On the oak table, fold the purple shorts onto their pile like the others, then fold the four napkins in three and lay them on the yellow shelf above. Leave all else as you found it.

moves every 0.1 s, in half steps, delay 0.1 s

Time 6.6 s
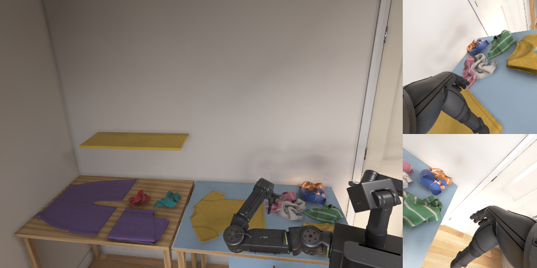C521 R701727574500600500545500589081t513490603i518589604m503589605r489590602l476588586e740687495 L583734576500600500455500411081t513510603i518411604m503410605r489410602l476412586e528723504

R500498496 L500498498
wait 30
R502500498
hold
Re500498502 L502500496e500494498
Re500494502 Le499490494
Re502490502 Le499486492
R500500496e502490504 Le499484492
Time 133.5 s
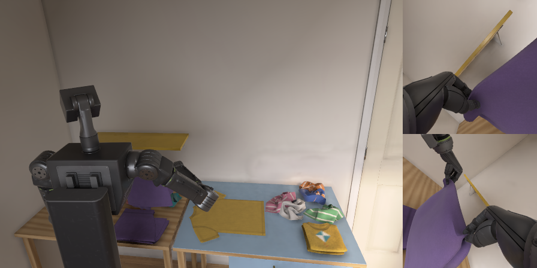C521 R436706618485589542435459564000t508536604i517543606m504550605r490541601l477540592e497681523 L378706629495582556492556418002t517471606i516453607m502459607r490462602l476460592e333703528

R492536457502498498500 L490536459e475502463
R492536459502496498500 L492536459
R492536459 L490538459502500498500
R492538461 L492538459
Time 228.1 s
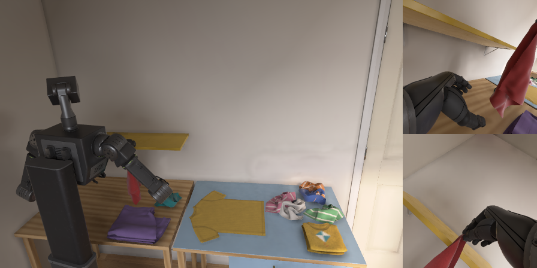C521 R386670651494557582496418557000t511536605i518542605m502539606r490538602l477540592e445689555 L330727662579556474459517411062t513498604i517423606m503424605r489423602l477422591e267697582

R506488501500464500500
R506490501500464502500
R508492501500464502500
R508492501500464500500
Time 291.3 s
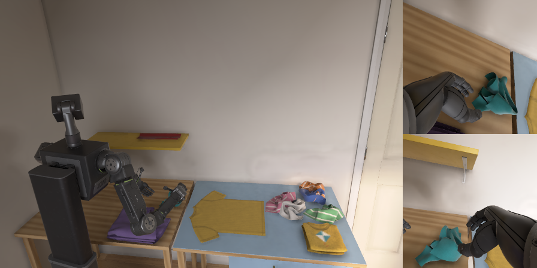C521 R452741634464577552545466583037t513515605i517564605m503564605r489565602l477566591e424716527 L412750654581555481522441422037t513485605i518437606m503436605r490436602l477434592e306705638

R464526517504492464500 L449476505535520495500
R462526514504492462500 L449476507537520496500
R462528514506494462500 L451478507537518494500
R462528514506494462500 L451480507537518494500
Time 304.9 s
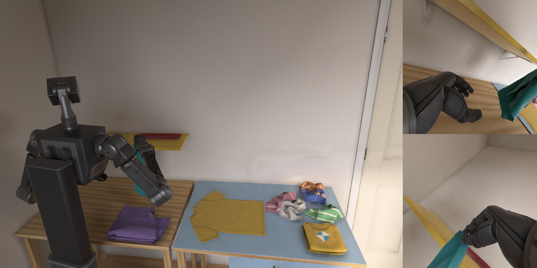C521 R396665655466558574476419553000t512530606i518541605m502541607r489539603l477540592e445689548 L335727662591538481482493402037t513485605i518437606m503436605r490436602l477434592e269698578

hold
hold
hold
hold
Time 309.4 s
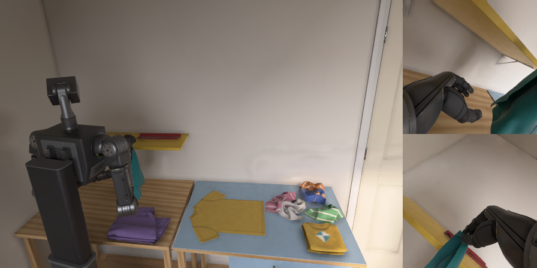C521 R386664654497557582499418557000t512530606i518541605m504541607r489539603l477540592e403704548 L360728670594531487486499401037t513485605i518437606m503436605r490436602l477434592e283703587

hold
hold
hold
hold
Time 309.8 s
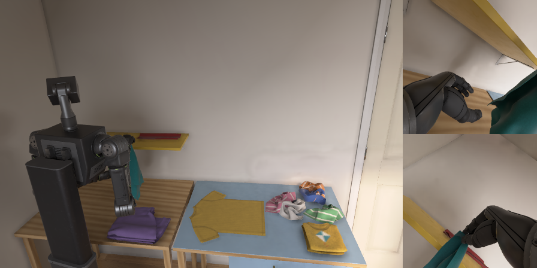C521 R385664654499558582500418558000t512530606i518541605m504541607r489539603l477540592e400704548 L361728671594531487486500401037t513485605i518437606m503436605r490436602l477434592e283703588

hold
L500498498
hold
hold
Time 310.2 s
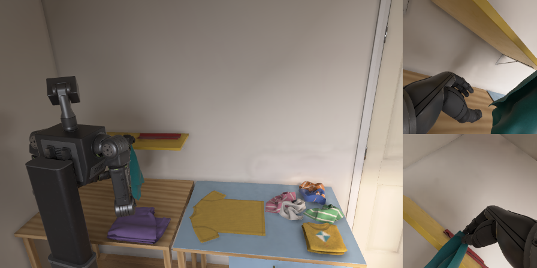C521 R385664654499558582500418558000t512530606i518541605m504541607r489539603l477540592e400704548 L361728671594531487486500401037t513485605i518437606m503436605r490436602l477434592e283703588

hold
hold
hold
hold
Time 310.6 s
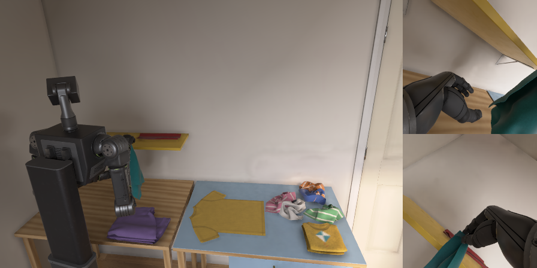C521 R385664654499558582500418558000t512530606i518541605m504541607r489539603l477540592e400704548 L361728671594531487486500401037t513485605i518437606m503436605r490436602l477434592e283703588

hold
hold
hold
hold
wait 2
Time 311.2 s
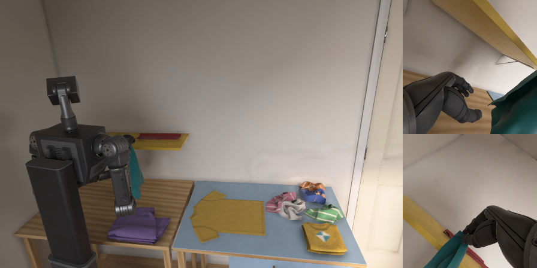C521 R385664654499558582500418558000t512530606i518541605m504541607r489539603l477540592e400704548 L361728671594531487486500401037t513485605i518437606m503436605r490436602l477434592e283703588

hold
hold
hold
L511500495498498498500e500500502
L521500492494494497500e500500504
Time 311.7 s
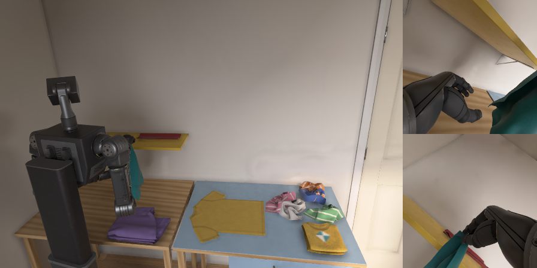C521 R385664654499558582500418558000t512530606i518541605m504541607r489539603l477540592e400704548 L362728671594531487487500401037t513485605i518437606m503436605r490436602l477434592e283703588

L535502489488492497500e501500506
L547504489484488496500e507502509
L555506489482488496500e517504510
L559506492484490494500e527506509
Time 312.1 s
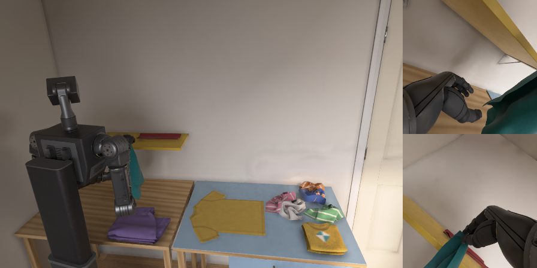C521 R385664654499558582500418558000t512530606i518541605m504541607r489539603l477540592e400704548 L368729670595528490492492401037t513485605i518437606m503436605r490436602l477434592e284703589

L561504494490494497500e531504515
L561506494e530504519
L553506497e528502521
L540504498e523502516
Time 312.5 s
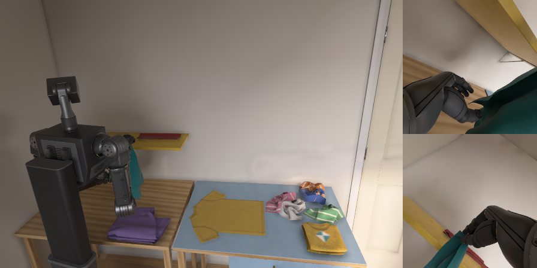C521 R385664654499558582500418558000t512530606i518541605m504541607r489539603l477540592e400705548 L378730669596526492495487401037t513485605i518437606m503436605r490436602l477434592e288704592

L522502498
hold
hold
hold
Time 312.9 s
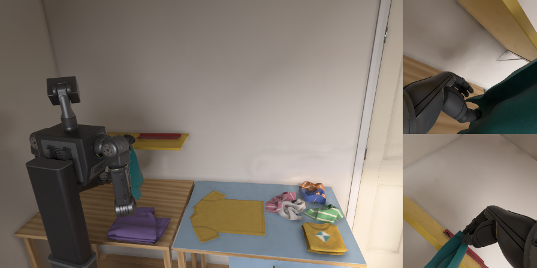C521 R385664654499558582500418558000t512530606i518541605m504541607r489539603l477540592e400705548 L383731669596526492495487401037t513485605i518437606m503436605r490436602l477434592e291704594

hold
hold
hold
L498500500
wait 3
L500498500t500496500i500504500m500502501r500503500l500503500
L500496502t500494500i500506500m500505501r500505500l500505500e495498510
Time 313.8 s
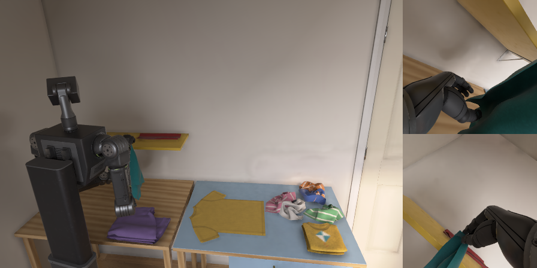C521 R385664654499558582500418558000t512530606i518541605m504541607r489539603l477540592e400705548 L383731669596526492495487401037t513485605i518437606m503436605r490436602l477434592e291704594

Lt500494500i500506500m500505500r500505500l500505500
Lt500494500i500506500m500506500r500505500l500505500
Lt500494500i500506500m500506500r500505500l500505500
Lt500495500i500506500m500506500r500505500l500505500
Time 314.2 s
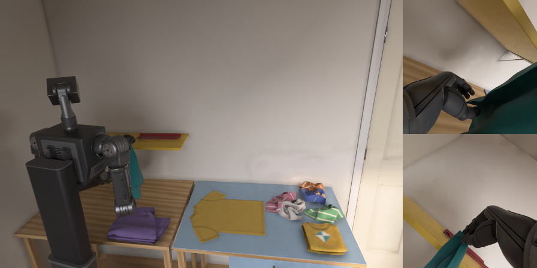C521 R385664654499558582500418558000t512530606i518541605m504541607r489539603l477540592e400705548 L383730670596526492495487401024t513479605i518444606m503442606r490441602l477440592e290704595

Lt500494500i500506500m500506500r500505500l500505500
Lt500494500i500506500m500506500r500505500l500505500
Lt500494499i500507499m500506499r500505500l501505500
Lt500494499i500507499m500506499r500505500l501505500
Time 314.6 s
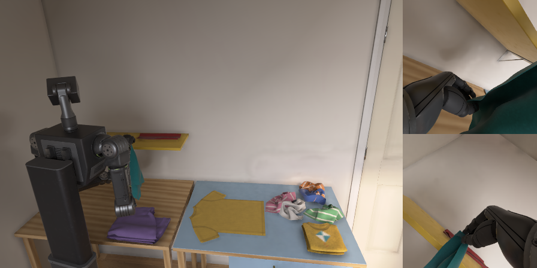C521 R385664654499558582500418558000t512530606i518541605m504541607r489539603l477540592e400705548 L383730670596526492495487401009t513472605i518451606m503449606r490448602l476446592e290704595

Lt500495500m500506500r500505500l500505500
Lt500496500i500504500m500505500r500505500l500505500
Lt500495500i500505499m500505500r500505500l500505500
Lt500493499i499506498m500506499r500506500l500505500
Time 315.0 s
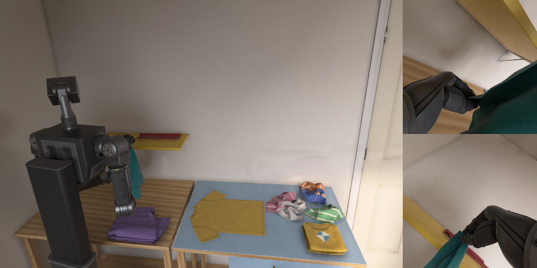C521 R385664654499558582500418558000t512530606i518541605m504541607r489539603l477540592e400705548 L383730670596526492495487401000t513468605i518456606m503456606r490454602l477453592e290704595

Li499503499m500502499r500506500l500506500
Lt501488496i499506498m501504498
Lt501483494i499510496m501505497
Lt502480492i498512495m501506497
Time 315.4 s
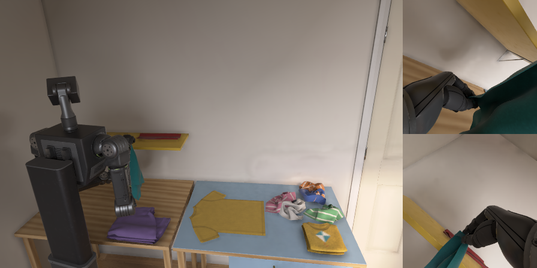C521 R385664654499558582500418558000t512530606i518541605m504541607r489539603l477540592e400705548 L383730670596526492495487401000t512467606i518456606m503457606r489461603l476459592e290704595

hold
hold
hold
hold
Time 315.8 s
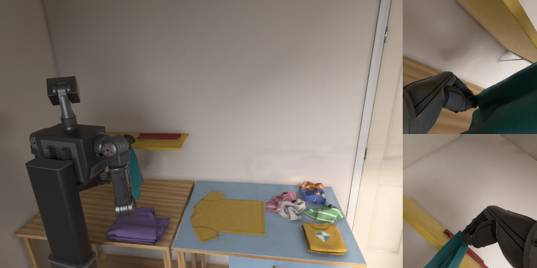C521 R385664654499558582500418558000t512530606i518541605m504541607r489539603l477540592e400705548 L383730670596526492495487401000t512466605i516456606m503457606r490462602l477460592e290704595

hold
hold
hold
hold
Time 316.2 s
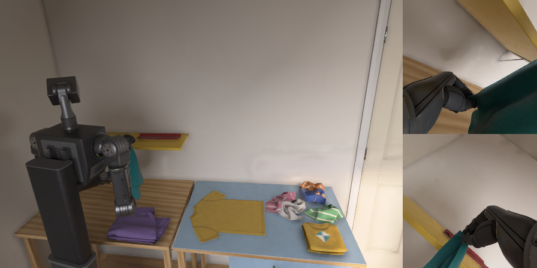C521 R385664654499558582500418558000t512530606i518541605m504541607r489539603l477540592e400705548 L383730670596526492495487401000t511466605i516456606m503457606r490462602l477460592e290704595

hold
hold
hold
hold
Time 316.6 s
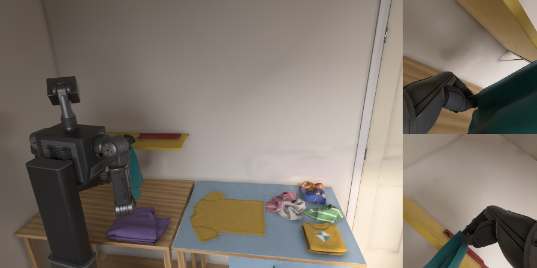C521 R385664654499558582500418558000t512530606i518541605m504541607r489539603l477540592e400705548 L383730670596526492495487401000t511466605i516456606m503457606r490462602l477460592e290704595

hold
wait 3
R504498498 L494496495502500500500
R508498499500500502500e525500507 L489492491506500503500
R518498502500498504500e543498510 L479486490510498505500
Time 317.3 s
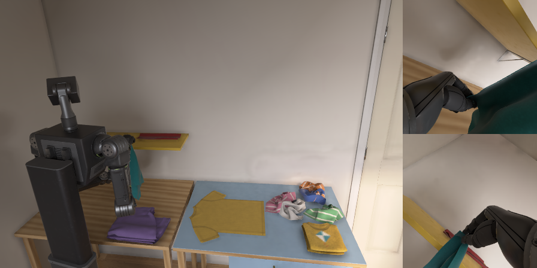C521 R385664654499558582500418558000t512530606i518541605m504541607r489539603l477540592e400705548 L383730670596526492495487401000t511466605i516456606m503457606r490462602l477460592e290704595

R526496503497498506500e555496513 L469478491515498508500
R540494504495498506500 L459468492521498510500
R548492505495498508500 L452456493527498513500
R554492505493496507500 L450446495529498513500
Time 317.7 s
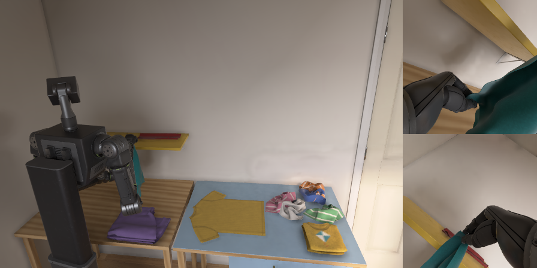C521 R390664655497559581502419559000t512530606i518541605m504541607r489539603l477540592e408704550 L378727668595531495497495400000t511466605i516456606m503457606r490462602l477460592e287704591

R556492506493496509500 L452438495531498515500
R558492506493496509500 L458432496531500515500
R556492506493498509500 L462426496531498515500
R556492506493498507500 L468424497531498515500
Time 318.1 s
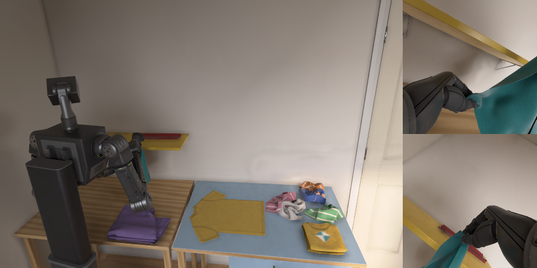C521 R399663656491562578505422562000t512530606i518541605m504541607r489539603l477540592e420701552 L369717668592540503497513401000t511466605i516456606m503457606r490462602l477460592e283703584

R554492505495498508500 L474422497529498513500
R552492507495496508500 L480420498529498513500
R550492507495496508500 L484420500527498513500e487498505
R548494505495498508500 L488418501527498513500
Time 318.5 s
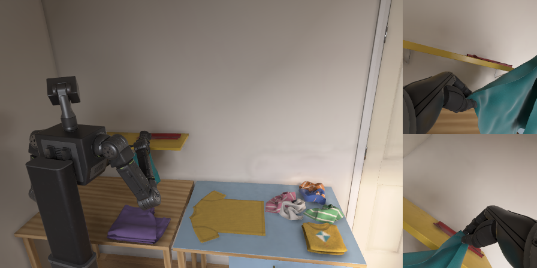C521 R409662658487564576507425565000t512530606i518541605m504541607r489539603l477540592e430698553 L364704668588547512497530405000t511466605i516456606m503457606r490462602l477460592e282702581

R548494505495498508500 L492418503527500513500
R544494504495498508500 L496418502525500513500
R544492504495498508500 L500418502525500511500
R544492504495498508500 L504418502525498511500e509502535
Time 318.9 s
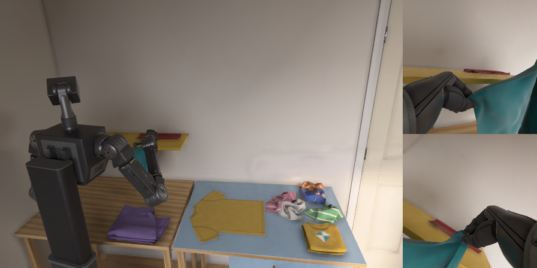C521 R417661659482566573509427568000t513530606i518541605m504541607r489539603l477540592e438693553 L362690669583552520494544410000t511466605i516456606m503458606r490462602l477460592e281702583

R544494504495498506500 L506418503523498510500e506502545
R540494506495498506500 L510418503523498510500
R538494506495496506500 L514420503523498510500
R538494504495496506500 L518420506521500510500e529500557
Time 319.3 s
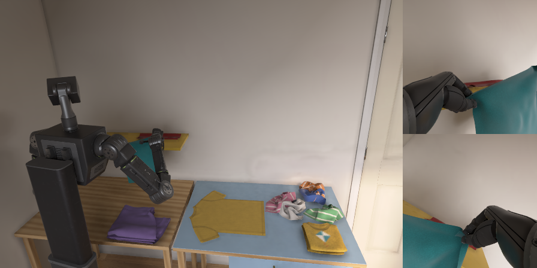C521 R424660660479567571511429570000t513530606i518541605m504541607r489539603l477540592e445689552 L363677670580554528492555417000t511466605i516456606m503458606r490462602l477460592e283703590

R536492504495498506500 L520422506521500510500e519494572
R532482501500498504500 L519422508520500506500e517490576
R524468502504500502500 L517424510520498504500e523490571
R518448502510500499500 L513422509518500500500e530490561
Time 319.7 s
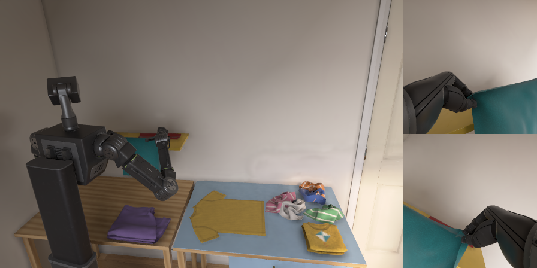C521 R431659661474568569512432572000t512530606i518541605m504541607r489539603l477540592e451684552 L367662672575555536488565425000t511466605i516456606m503458606r490462602l477460592e287703601

R512432503512500499500 L511422507516500498500e534488558
R512424505514500497500 L509422507516500498500
R511422509514500497500 L511422509514500497500e523476569
R513424513514500497500 L513422513514500497500e512466580
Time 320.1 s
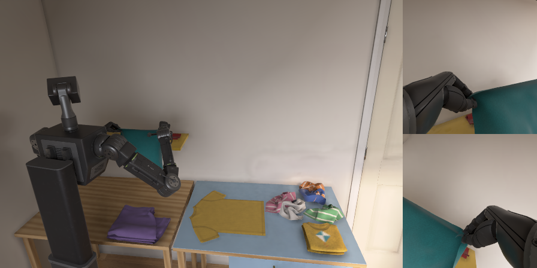C521 R434650662474564572512428568000t512530606i518541605m504541607r489539603l477540592e454681555 L369650674575551541488572431000t511466605i516456606m503458606r490462602l477460592e293701612

R514424517512500497500 L512424519512500497500e516462580
R514424521510500497500 L512424523510500497500
R514424523 L512424523
R516424524506502499500 L514424523504500498500e533452574
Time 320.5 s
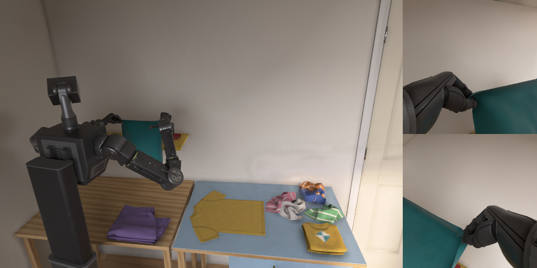C521 R437635666475559577511422562000t512530606i518541605m504541607r489539603l477540592e457676562 L372635677576547546489578438000t511466605i516456606m503458606r490462602l477460592e296695625

R516426526 L514424525504498500500e518440580
R515426530502504498500 L515428532502496502500e516434578
R515430536500506496500 L515430536502494502500
R516436544499508494500 L516438544502494504500
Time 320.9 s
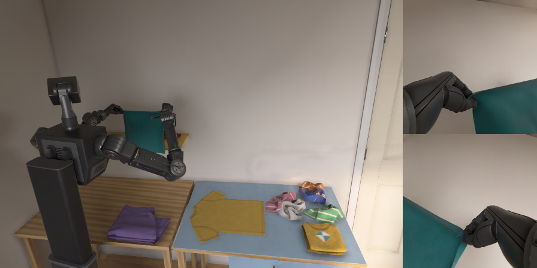C521 R440624670476557579511421560000t512530606i518541605m504541607r489539603l477540592e460669572 L375623682575546547489579440000t511466605i516456606m503458606r490462602l477460592e301685639

R517448550499508494500 L517448550502492504500
R520464560499508494500 L522462560499492506500e511440547
R524478567497508494500 L524478567497490508500e502442542
R523488571495508493500 L521488570497490508500e505448535
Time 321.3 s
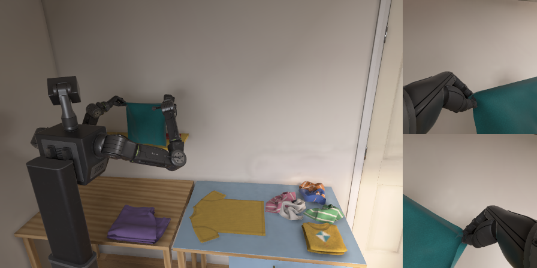C521 R444613680482559579511421561000t512530606i518541605m504541607r489539603l477540592e460661583 L379613691572548550490579439000t511466605i516456606m503458606r490462602l477460592e306675648

R519492568492508495500 L517494568495490508500
R516496558492508497500 L514496560495492508500
R513498548494506497500 L513498548495492508500
R509500533496504498500 L509498533495494506500
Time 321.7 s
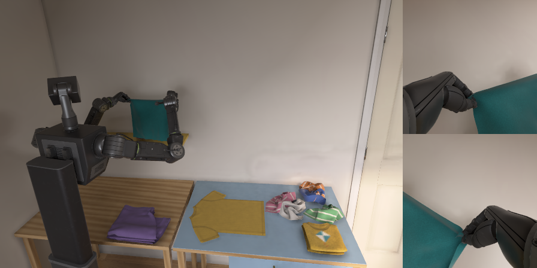C521 R448611693486563577511424564000t512530606i518541605m504541607r489539603l477540592e458655592 L383611704566553553489576436000t511466605i516456606m503458606r490462602l477460592e308667653

R506498521 L506500523
R503498510498502498500 L501500512
hold
hold
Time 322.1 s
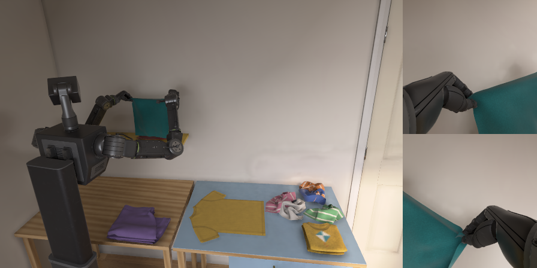C521 R450611698488564576512425565000t512530606i518541605m504541607r489539603l477540592e456653596 L385611709564556553489575434000t511466605i516456606m503458606r490462602l477460592e310664654

hold
hold
hold
hold
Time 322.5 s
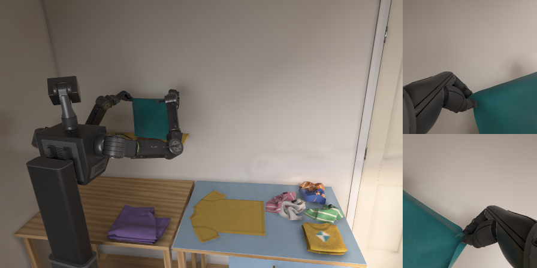C521 R450611698488565575511425566000t512530606i518541605m504541607r489539603l477540592e456652596 L385611709563556553489575434000t511466605i516456606m503458606r490462602l477460592e310664654

hold
hold
hold
hold
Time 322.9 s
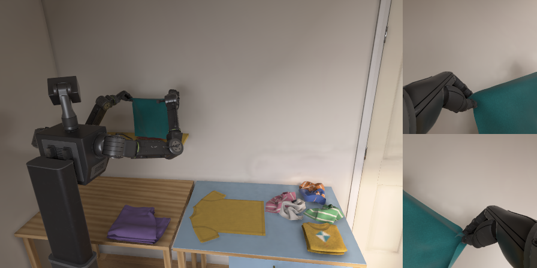C521 R450611698488565575511425566000t512530606i518541605m504541607r489539603l477540592e456652596 L385611709563556553489575434000t511466605i516456606m503458606r490462602l477460592e310664654

hold
hold
hold
hold
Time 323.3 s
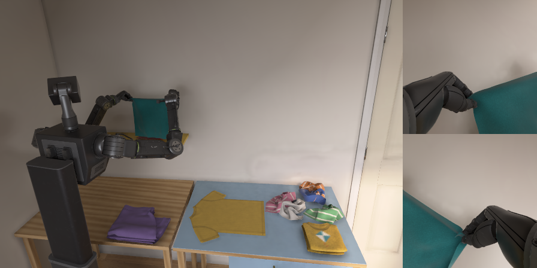C521 R450611698488565575511425566000t512530606i518541605m504541607r489539603l477540592e456652596 L385611709563556553489575434000t511466605i516456606m503458606r490462602l477460592e310664654

hold
hold
hold
hold
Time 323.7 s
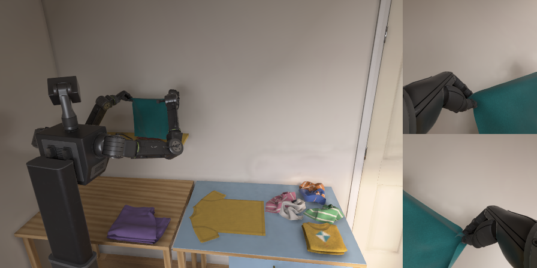C521 R450611698488565575511425566000t512530606i518541605m504541607r489539603l477540592e456652596 L385611709563556553489575434000t511466605i516456606m503458606r490462602l477460592e310664654

hold
hold
hold
R498498500500496504500 L496500498498498502500e495492506
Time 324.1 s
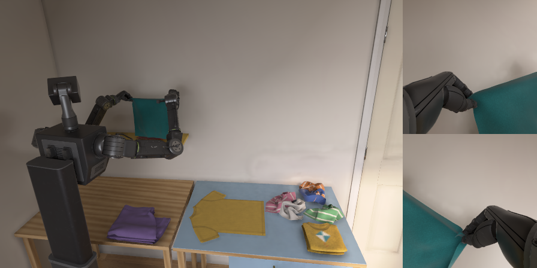C521 R450611698488565575511425566000t512530606i518541605m504541607r489539603l477540592e456652596 L385611709563556553489575434000t511466605i516456606m503458606r490462602l477460592e310664654

R498498502497492508500 L496500498496496502500e491486509
R500500504497482514500 L496500498494496501500e491482511
R501500506496476520500 L498500496492496501500
R503502508496470524500 L499502494492494501500
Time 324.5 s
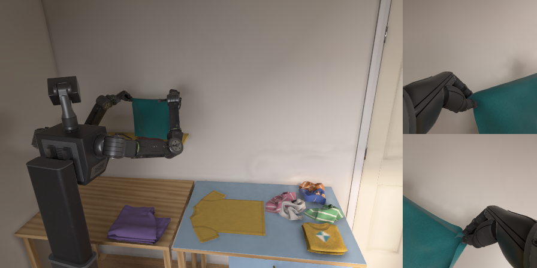C521 R450612699480565573511427568000t512530606i518541605m504541607r489539603l477540592e456652596 L385612709562558553490573432000t511466605i516456606m503458606r490462602l477460592e309662656

R503502510495468528500 L499502494492494501500e506488505
R503502510495466530500 L499500494490494501500
R503502510495466530500 L499500494490494503500
R501504510493468527500 L499502494490494503500
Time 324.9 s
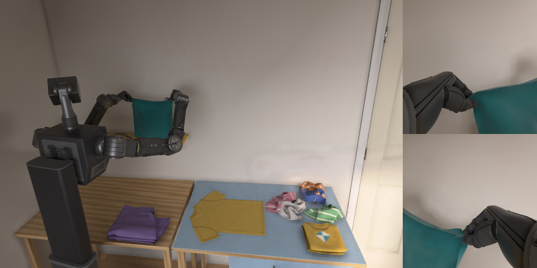C521 R450612701458562566509431572000t512530606i518541605m504541607r489539603l477540592e455649599 L385612709560561552491569429000t511466605i516456606m503458606r490462602l477460592e309660656

R501502510493472525500 L499502494492494501500e501484506
R499502506496478522500 L498500496494496501500
R498500504496484516500 L496500498494496501500e489482509
hold
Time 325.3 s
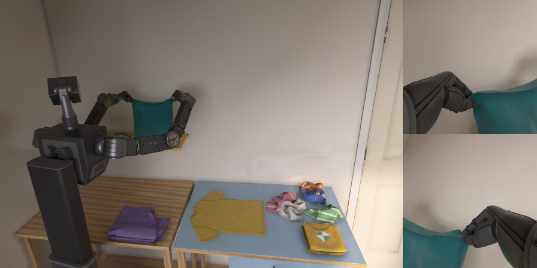C521 R450613703436556553507435576000t512531605i518541605m504541607r489539603l477540592e452644604 L385613708557565550493565424000t511466605i516456606m503458606r490462602l477460592e310658657

hold
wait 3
L498498498
hold
R494498495 L496496496
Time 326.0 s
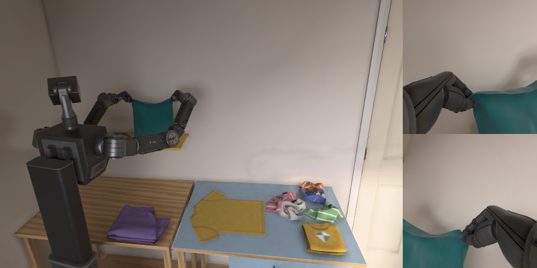C521 R450613703434555551506436576000t512531605i518541605m504541607r489539603l477540592e451643606 L385613708557566550493564423000t511466605i516456606m503458606r490462602l477460592e309656658

hold
hold
hold
hold
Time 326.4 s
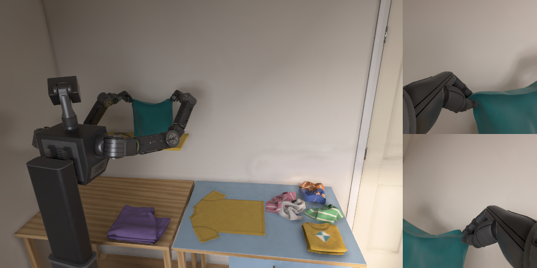C521 R450613703434555551507436576000t512531605i518541605m504541607r489539603l477540592e451643605 L385613708557566550493564423000t511466605i516456606m503458606r490462602l477460592e309656658

hold
hold
hold
hold
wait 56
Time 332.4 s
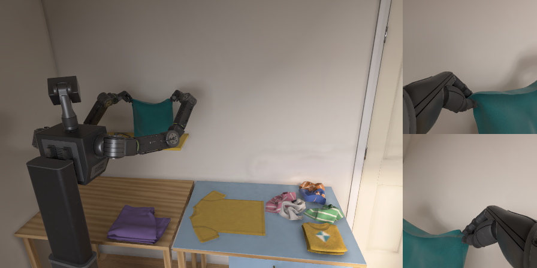C521 R450613703434555551506436576000t512531605i518541605m504541607r489539603l477540592e451643605 L385613708557566550493564423000t511466605i516456606m503458606r490462602l477460592e309656658

hold
hold
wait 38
R496500498502500500500 L498500498502500498500
R498506502 L500508502
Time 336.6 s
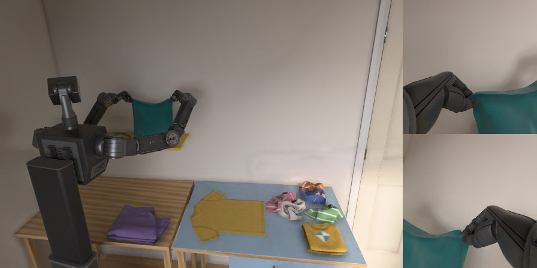C521 R450613703434555551506436577000t512531605i518541605m504541607r489539603l477540592e451643605 L385613708557566550493564423000t511466605i516456606m503458606r490462602l477460592e309656658

R500514504504498500500 L499516506506502497500
R501528506506498501500 L499528508
R500538502506500501500 L497538506506502499500
R497546488504502500500 L495546493504502498500
